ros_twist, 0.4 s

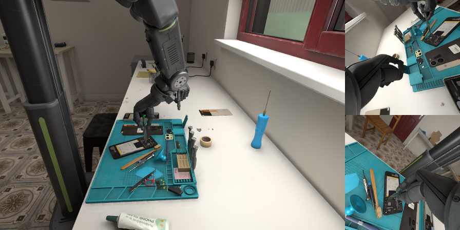R 256 -294 847, 2 1 -100, -95 31 -1, 2, tips 12 31 105, 20 45 106, 5 47 105, -8 35 52, -18 34 47. L 421 -119 842, -6 0 -100, -13 99 1, 0, tips 28 -65 79, 24 -89 104, 5 -33 54, -8 -32 49, -18 -31 46. Base. Camera 189 -866 1180, 24 86 -45, 96 -26 2

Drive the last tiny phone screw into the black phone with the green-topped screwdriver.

right_twist: {linear: {x: -0.002, y: 0.002, z: 0.000}, angular: {x: -0.01, y: 0.01, z: -1.18}}
right_gripper: {position: 0.000}
right_thumb: {thumb_x: 0.000, thumb_y: 0.000, thumb_z: 0.000}
right_index: {index_x: 0.000, index_y: 0.000, index_z: 0.000}
right_middle: {middle_x: 0.000, middle_y: 0.000, middle_z: 0.000}
right_ring: {ring_x: 0.000, ring_y: 0.000, ring_z: 0.000}
right_little: {little_x: 0.000, little_y: 0.000, little_z: 0.000}
left_twist: {linear: {x: 0.000, y: 0.000, z: 0.000}, angular: {x: 0.00, y: 0.00, z: 0.00}}
left_gripper: {position: 0.000}
left_thumb: {thumb_x: 0.000, thumb_y: 0.000, thumb_z: 0.000}
left_index: {index_x: 0.000, index_y: 0.000, index_z: 0.000}
left_middle: {middle_x: 0.000, middle_y: 0.000, middle_z: 0.000}
left_ring: {ring_x: 0.000, ring_y: 0.000, ring_z: 0.000}
left_little: {little_x: 0.000, little_y: 0.000, little_z: 0.000}
cmd_vel: {linear: {x: 0.000, y: 0.000}, angular: {z: 0.000}}
